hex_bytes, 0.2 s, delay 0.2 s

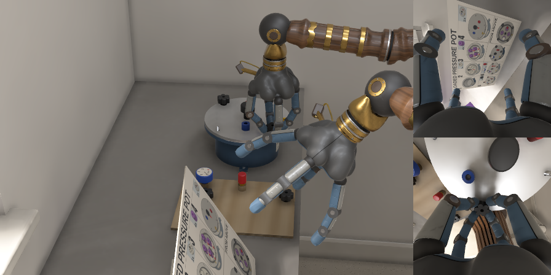R 160 949 1605, 1 100 1, 99 -1 12, 26, tips 0 -23 178, 26 0 178, 0 23 178, -26 0 178. L 126 787 1077, -65 76 1, 45 36 82, 195, tips 0 110 179, 110 0 179, 0 -110 179, -110 0 179. Base. Camera 1078, -1 52 85, 100 2 0

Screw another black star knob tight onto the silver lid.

8018027F3800800800F078007DA81983380081A8008268267CD80181A800800800800800800000800800800800800800800800800800800800800800800
